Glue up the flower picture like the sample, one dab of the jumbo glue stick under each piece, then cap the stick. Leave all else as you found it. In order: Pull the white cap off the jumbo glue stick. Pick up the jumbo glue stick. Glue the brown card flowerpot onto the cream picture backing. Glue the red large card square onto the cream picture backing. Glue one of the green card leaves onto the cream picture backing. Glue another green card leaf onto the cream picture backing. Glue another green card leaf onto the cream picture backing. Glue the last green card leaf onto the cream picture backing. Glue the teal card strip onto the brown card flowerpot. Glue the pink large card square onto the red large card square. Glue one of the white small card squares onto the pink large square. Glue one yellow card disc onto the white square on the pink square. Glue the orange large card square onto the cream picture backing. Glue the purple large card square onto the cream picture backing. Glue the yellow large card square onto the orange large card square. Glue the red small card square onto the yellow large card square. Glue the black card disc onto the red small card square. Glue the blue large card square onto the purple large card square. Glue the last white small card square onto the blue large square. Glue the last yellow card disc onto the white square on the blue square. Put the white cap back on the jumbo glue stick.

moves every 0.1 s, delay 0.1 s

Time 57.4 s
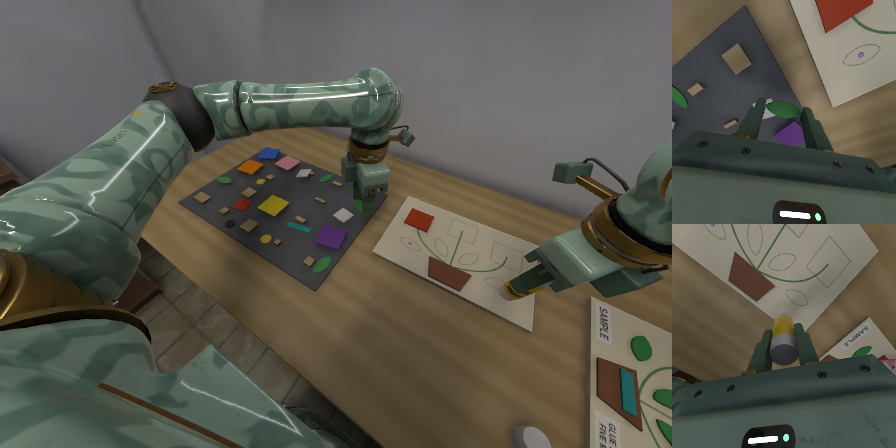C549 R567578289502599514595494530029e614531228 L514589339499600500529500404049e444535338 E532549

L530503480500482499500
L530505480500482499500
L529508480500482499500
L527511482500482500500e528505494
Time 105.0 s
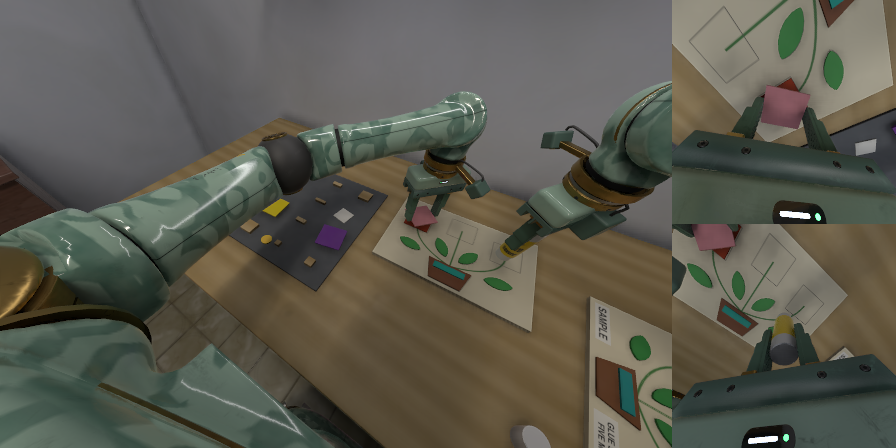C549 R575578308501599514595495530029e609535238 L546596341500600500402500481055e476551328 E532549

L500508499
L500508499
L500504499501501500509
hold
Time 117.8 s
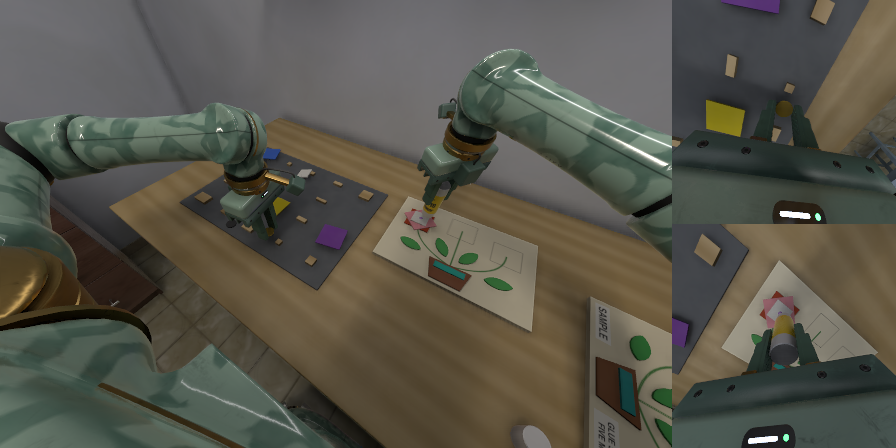C549 R549580337502599514595494530029e579534265 L461594329500600500456500410023e390540318 E532549

R545496472 L551491507500498500500
R546497471 L552494507500498500500
R546498471 L552497507500498500500
R545499472 L552499508501498499500
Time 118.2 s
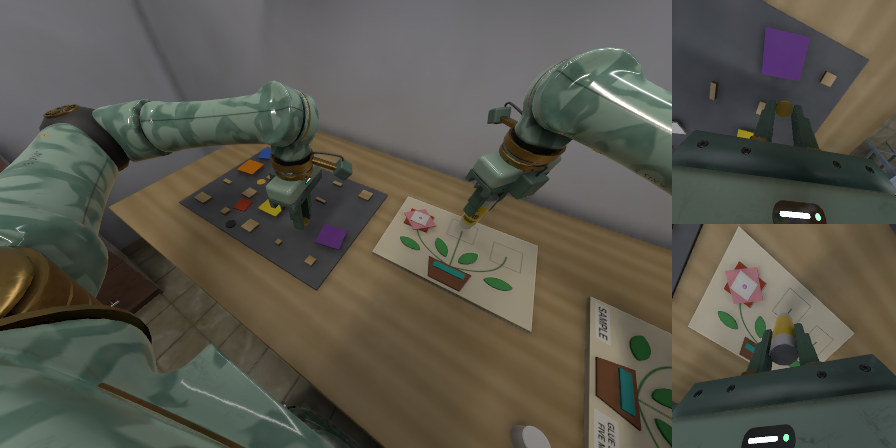C549 R569578325502599514595494530029e599535249 L484589332499600499459499409023e416541333 E532549

R539500475 L553499508501498499500
R530499480e518506478 L553499508500498499500
R519499488 L552500508500498499500
R509500494 L551500508501498499500
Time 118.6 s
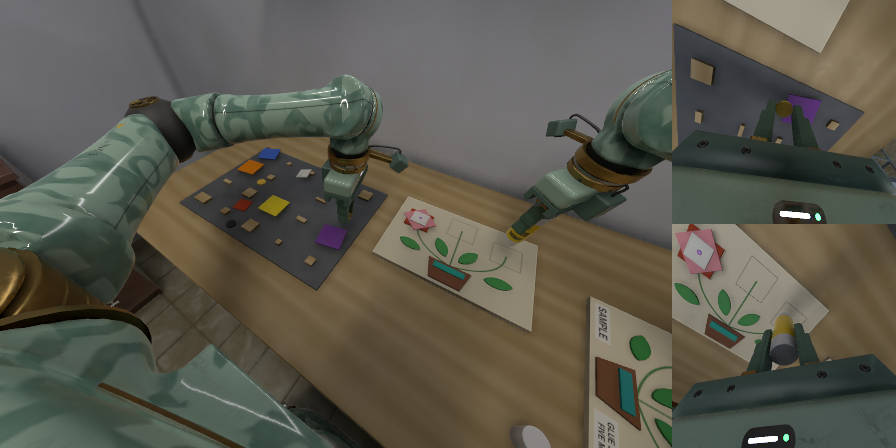C549 R584578315502599514595494530029e608537240 L507589336500600499462499408023e439541338 E532549

R503499497 L551501508501498499500
L552504508500498499500
L551507508500497499500
R500500500 L547509507
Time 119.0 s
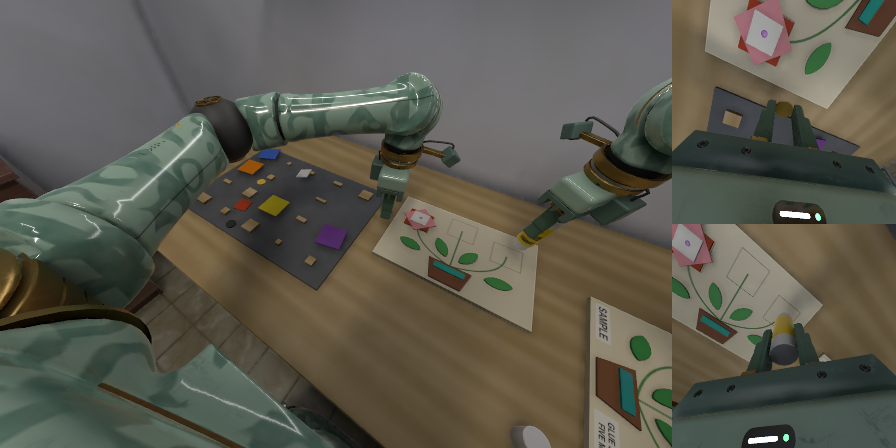C549 R586578314502599514595494530029e608537239 L530590339500600499465499406023e461541335 E532549

L538509506501498499500
L528509505
L517507503501499499500
L508505502
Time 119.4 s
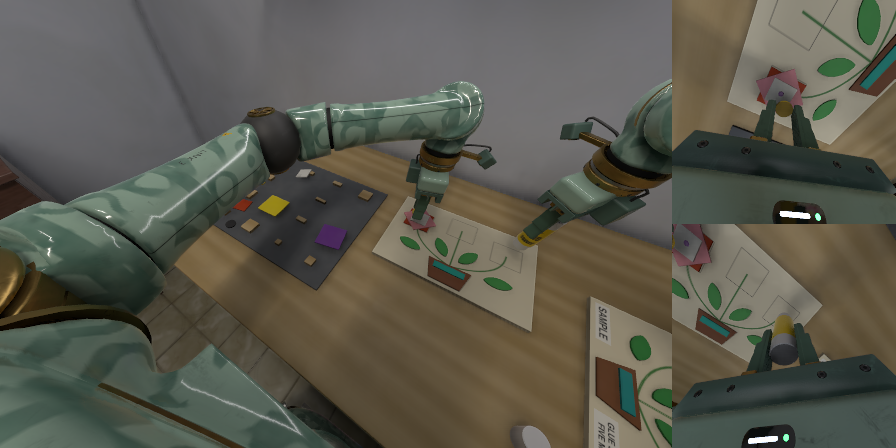C549 R586578314502599514595494530029e608537239 L545594341500600499467499405023e475543330 E532549

L502503501
hold
hold
hold
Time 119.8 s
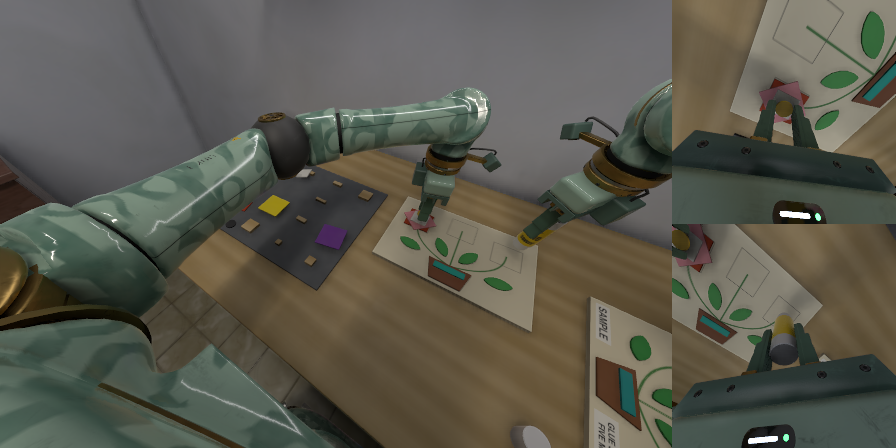C549 R586578314502599514595494530029e608537239 L546595341500600500468500405023e475544330 E532549

hold
L499504500
L498508500
L498508500
L499504500500500500509
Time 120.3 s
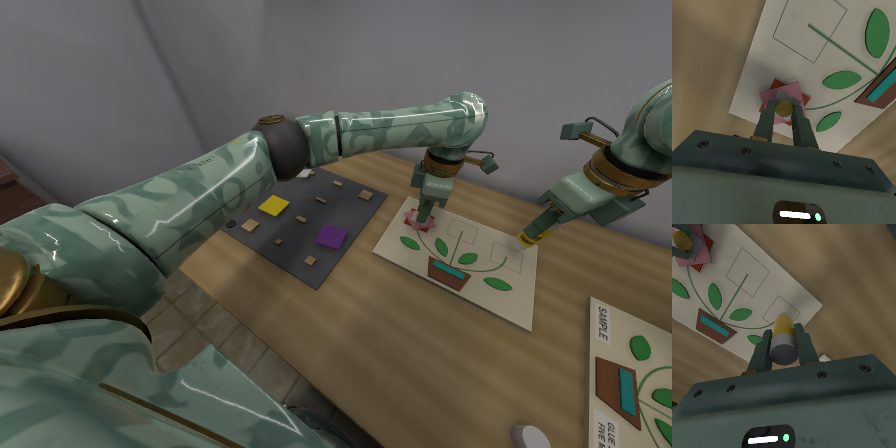C549 R586578314502599514595494530029e608537239 L546598341500600500468500405023e475546330 E532549

hold
L500501499
hold
hold
hold
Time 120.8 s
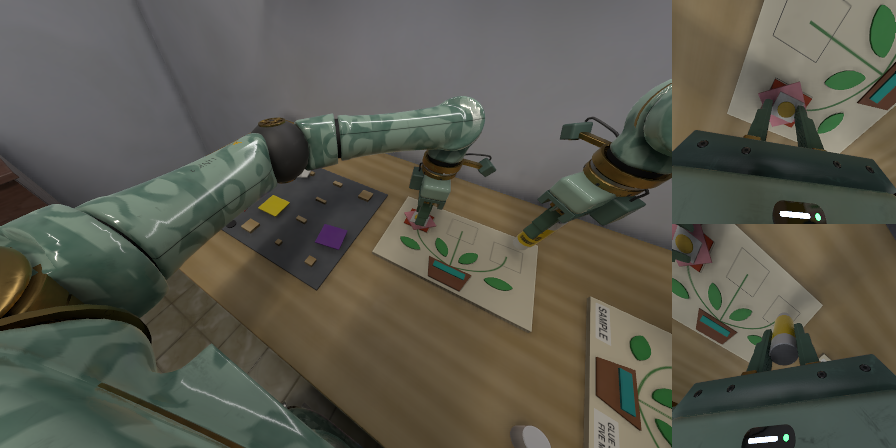C549 R586578314502599514595494530029e608537239 L546598341500600500468500405032e475546330 E532549

L500497499
L500492499
L500483499
L500478499
L499482499
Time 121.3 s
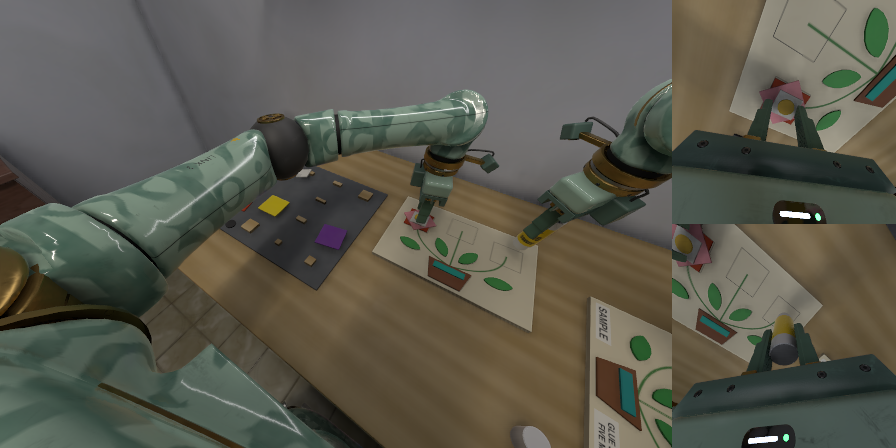C549 R586578314502599514595494530029e608537239 L546593341500600500468500405032e475542330 E532549

L499488500
L499494500
hold
L500499499
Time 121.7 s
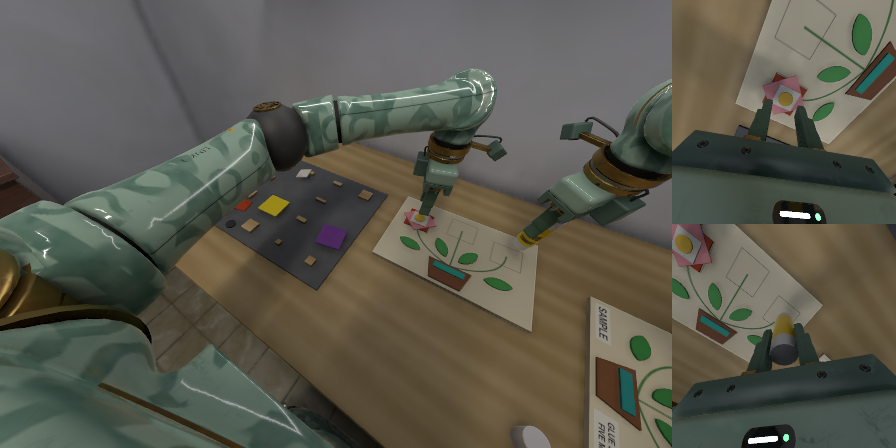C549 R586578314502599514595494530029e608537239 L546589341500600500468500405032e475540330 E532549

hold
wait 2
B500499495
B499495481
B499491463
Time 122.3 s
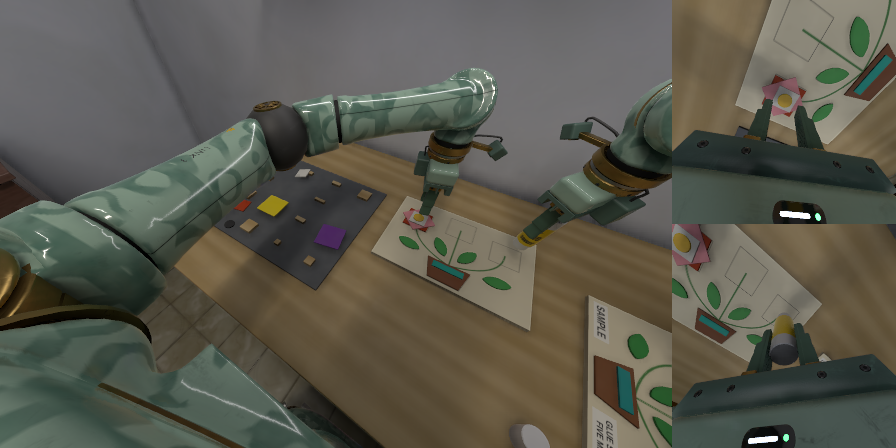C549 R586578314502599513595494530029e609537238 L546589341500600499468500405032e476540330 E532549

B498488451
B498488451
B498491460
B499495478
